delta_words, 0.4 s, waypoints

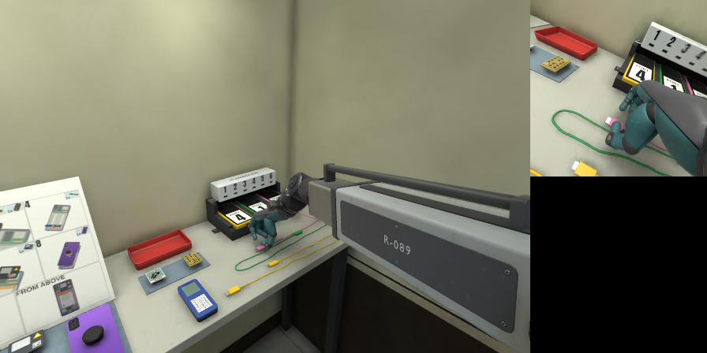R -24 474 680, -22 95 -24, -61 6 79, 8, tips 17 29 104, 18 67 105, 6 36 86, -9 31 78, -18 32 70. Base. Camera 1253, 0 36 93, 100 1 0

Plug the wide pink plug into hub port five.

R left 24 down 21 near 16 tipaway 0t500500500i500500500m500500500r500500499l500500501 B500500500
